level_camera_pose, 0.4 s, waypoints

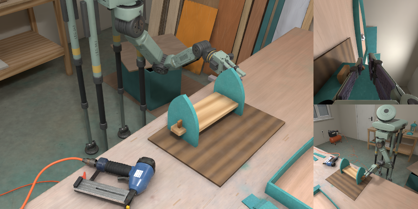R 345 751 1215, 56 12 -82, 1 -99 -14, 16. Base. Camera 884, 0 59 80, 100 0 0
R586688554556512418501401486016 B500500500

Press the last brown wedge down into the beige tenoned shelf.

R584688552556511418504401489016
